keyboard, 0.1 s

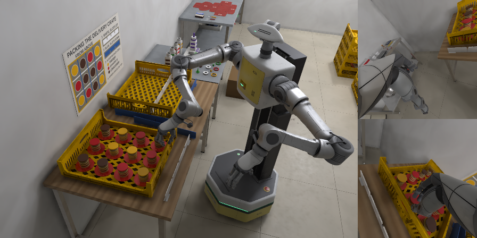R -42 1095 1143, -2 100 -1, -97 -2 -24, 15, tips 16 35 134, 26 67 135, 6 66 135, -11 44 71. L 291 1001 835, 0 100 0, 84 0 55, 104, tips 9 10 133, 25 -112 135, 6 -113 135, -11 -113 131. Base. Camera 2032, 2 63 78, 100 -2 0

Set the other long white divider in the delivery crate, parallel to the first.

R> d12 f8 s3 e4 j1
